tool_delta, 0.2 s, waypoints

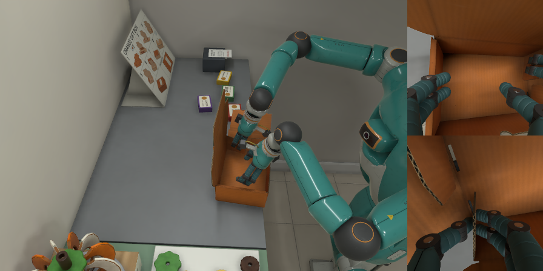R 127 868 910, -23 96 16, -40 6 -92, 0, tips 0 -8 144, 12 6 146, -12 5 146. L 134 815 740, -38 88 29, 25 -20 95, 69, tips 0 43 146, 12 -42 147, -12 -43 147. Base. Camera 920, 0 67 74, 100 0 0

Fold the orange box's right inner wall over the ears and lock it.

R501500504500501500500t500528483i500469479m500486494 L472502573527506506501t500501500i500499500m500499500 B500500500
